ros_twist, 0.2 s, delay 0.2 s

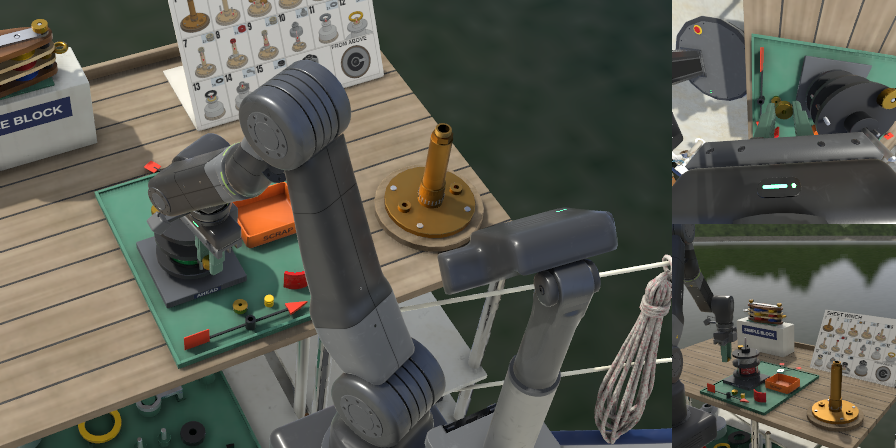R 462 96 155, 0 0 -100, 98 21 1, 24. Base. Camera -602 515 1580, 56 -34 -76, -46 -89 6

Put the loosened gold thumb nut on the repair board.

twist: {linear: {x: -0.015, y: 0.004, z: -0.115}, angular: {x: 0.04, y: 0.01, z: -1.94}}
gripper: {position: 0.000}
cmd_vel: {linear: {x: 0.000, y: 0.000}, angular: {z: 0.00}}
